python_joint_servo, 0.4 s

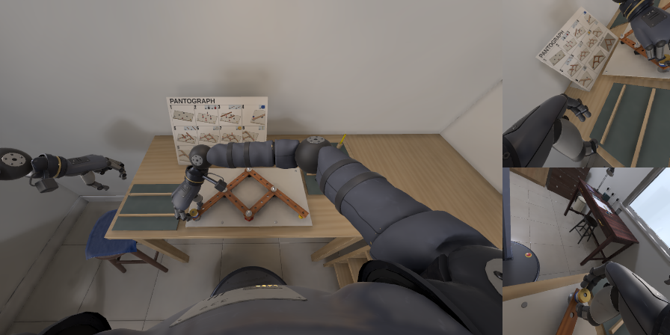R joints 70 1 -94 76 104 -61 -62, 386 155 72, -1 0 -100, -62 79 0, 29, tips 15 25 124, 23 68 125, 6 69 125, -10 40 66, -22 39 59. L joints 97 81 -114 95 115 -42 -43, 502 412 151, 0 0 -100, -74 68 0, 41, tips 15 -19 124, 24 -75 125, 6 -75 125, -10 -40 65, -21 -39 59. Torso joints 736. Base. Head -9 53. Camera 124 -12 639, 60 -9 -80, -15 -99 0
right.servo_j([1.213, 0.017, -1.638, 1.331, 1.809, -1.056, -1.077])
right.gripper.move(0.029)
right.move_thumb(0.015, 0.025, 0.124)
right.move_index(0.023, 0.068, 0.125)
right.move_middle(0.006, 0.069, 0.125)
right.move_ring(-0.010, 0.040, 0.066)
right.move_little(-0.022, 0.039, 0.059)
left.servo_j([1.693, 1.407, -1.988, 1.657, 2.009, -0.737, -0.744])
left.gripper.move(0.041)
left.move_thumb(0.015, -0.019, 0.124)
left.move_index(0.024, -0.075, 0.125)
left.move_middle(0.006, -0.075, 0.125)
left.move_ring(-0.010, -0.040, 0.065)
left.move_little(-0.021, -0.039, 0.059)
torso.move(0.736)
base.move(0.000, 0.000, 0.000)
head.move(-0.149, 0.921)

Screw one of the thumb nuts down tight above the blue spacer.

right.servo_j([1.219, -0.293, -1.623, 0.855, 1.893, -1.609, -1.922])
right.gripper.move(0.018)
right.move_thumb(0.015, 0.030, 0.124)
right.move_index(0.023, 0.063, 0.126)
right.move_middle(0.006, 0.063, 0.125)
right.move_ring(-0.010, 0.041, 0.065)
right.move_little(-0.021, 0.039, 0.059)
left.servo_j([1.694, 1.407, -1.988, 1.658, 2.008, -0.737, -0.742])
